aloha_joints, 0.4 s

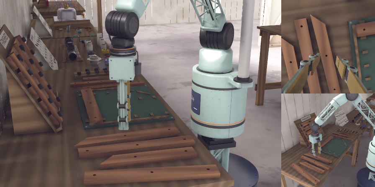R joints -43 40 94 -1 46 62, 625 559 78, 0 -1 -100, -31 -95 1, 62. Torso joints 18. Base. Camera 857 1799 613, -22 -92 -33, -97 23 -1
[-0.759, 0.699, 1.649, -0.014, 0.802, 1.080, 0.35, 0.018, 0.000, 0.000, 0.000]

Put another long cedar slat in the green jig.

[-0.824, 0.741, 1.563, 0.004, 0.838, 0.885, 0.35, 0.018, 0.000, 0.000, 0.000]
